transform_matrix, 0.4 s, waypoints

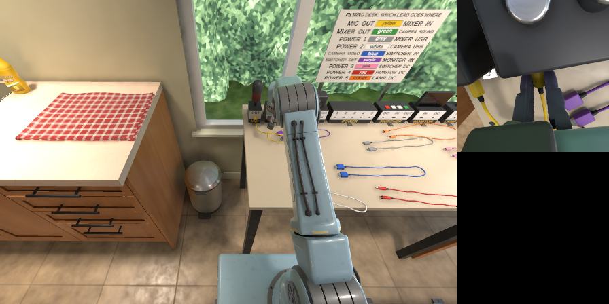R 777 -17 849, 33 0 -94, -1 -100 0, 13. Base. Head 0 49. Camera 18 185 1469, 66 0 -75, 0 -100 0
matrix: 0.943 -0.010 0.333 0.777 -0.009 -1.000 -0.002 -0.017 0.333 -0.001 -0.943 0.849; gripper: 0.013
base: 0.000 0.000 0.000
head: 0.001 0.852

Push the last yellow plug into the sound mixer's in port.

matrix: 0.940 -0.010 0.341 0.777 -0.009 -1.000 -0.002 -0.018 0.341 -0.001 -0.940 0.850; gripper: 0.028
head: -0.001 0.851
